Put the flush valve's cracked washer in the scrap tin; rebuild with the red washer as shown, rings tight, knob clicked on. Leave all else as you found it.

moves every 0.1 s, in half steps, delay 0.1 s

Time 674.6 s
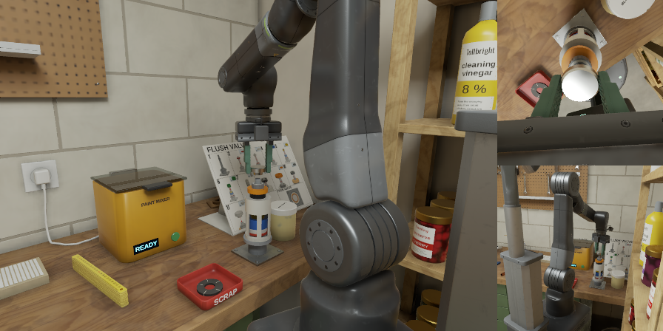C512 R506548443500600500598500519042e533444367

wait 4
R502500500
hold
hold
hold
R500508498
R500518498
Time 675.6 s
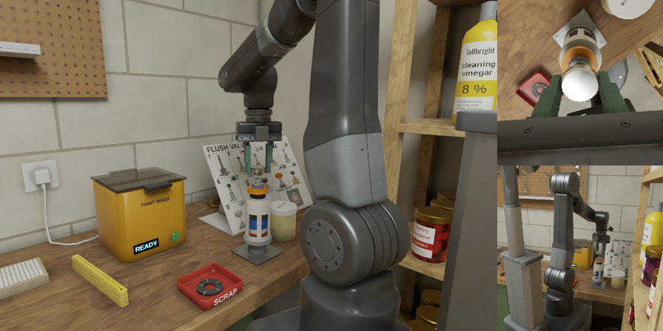C512 R506549443500600500598500519042e533444367

R500520498
R500516500
R500512500
R500514498
R500512498
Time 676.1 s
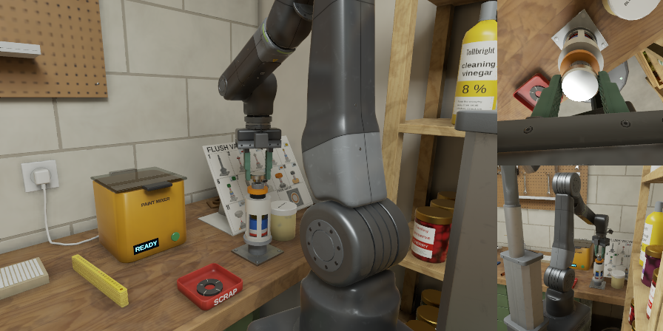C512 R506553443500600500598500519042e531444369

R500514498
R500518498
R502520498
R500520498
hold
R500518498
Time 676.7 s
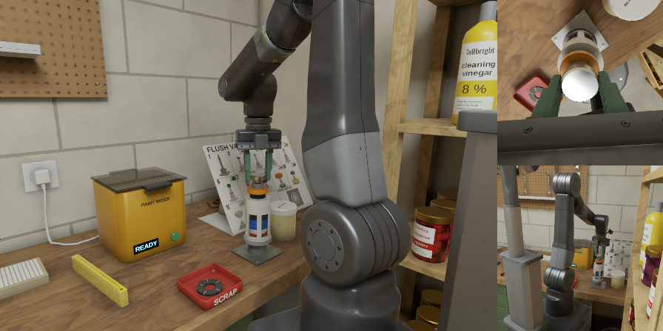C512 R506553443500600501598500519042e531444370

R500516498
R500508498
R500502498
hold
hold
R500500500
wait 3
R500500498500500500517
hold
hold
